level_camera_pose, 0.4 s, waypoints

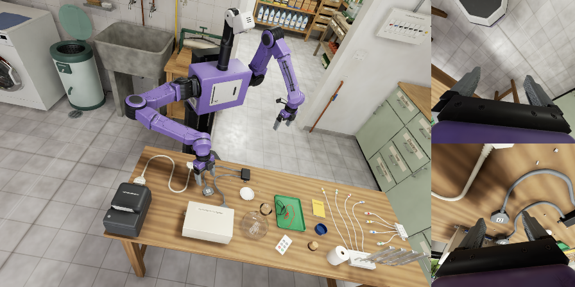R 91 884 601, 21 95 -22, 72 0 69, 78. L 537 824 987, 0 100 0, 87 0 50, 94. Base. Camera 1790, 11 72 68, 99 -16 0
R523721400521595478572500569078 L634706497500600500587500550094 B500500500

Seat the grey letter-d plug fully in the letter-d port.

R527724394511594468595500532078
